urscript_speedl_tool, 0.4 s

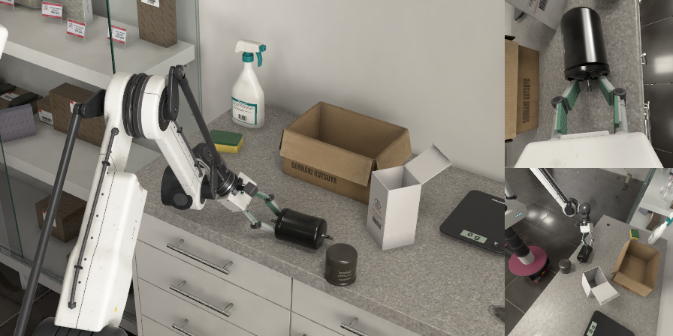R 56 1203 1629, 71 70 6, -40 47 -79, 35. Camera 1247, 0 54 84, 100 0 0

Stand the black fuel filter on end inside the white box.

speedl(in_tool([0.000, 0.000, 0.000, 0.00, 0.00, 0.00]), a=5)
rq_move(254)
